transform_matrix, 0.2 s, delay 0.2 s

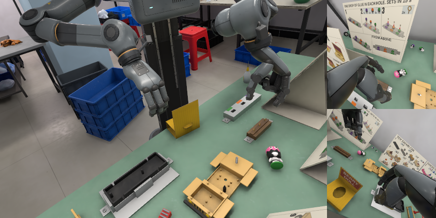R 524 -192 169, 1 1 -100, 95 32 1, 27, tips 17 25 124, 25 69 125, 6 69 124, -15 69 121. L 625 88 161, 15 -41 -90, -29 -89 35, 38, tips 17 -9 124, 27 -82 125, 6 -44 75, -13 -40 67. Base. Camera 1024 -263 510, -80 14 -58, 28 95 -15
right matrix: -0.316 0.949 0.010 0.524 0.949 0.316 0.012 -0.192 0.008 0.014 -1.000 0.169; gripper: 0.027; thumb: 0.017 0.025 0.124; index: 0.025 0.069 0.125; middle: 0.006 0.069 0.124; ring: -0.015 0.069 0.121
left matrix: 0.945 -0.288 0.153 0.625 -0.206 -0.891 -0.405 0.088 0.253 0.352 -0.901 0.161; gripper: 0.038; thumb: 0.017 -0.009 0.124; index: 0.027 -0.082 0.125; middle: 0.006 -0.044 0.075; ring: -0.013 -0.040 0.067
base: 0.000 0.000 0.000

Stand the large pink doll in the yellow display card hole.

right matrix: -0.316 0.949 0.010 0.524 0.949 0.316 0.013 -0.192 0.009 0.014 -1.000 0.168; index: 0.026 0.069 0.125; middle: 0.006 0.068 0.124
left matrix: 0.919 -0.297 0.258 0.662 -0.236 -0.941 -0.241 0.098 0.315 0.161 -0.935 0.121; gripper: 0.036; thumb: 0.017 -0.010 0.124; index: 0.027 -0.081 0.125
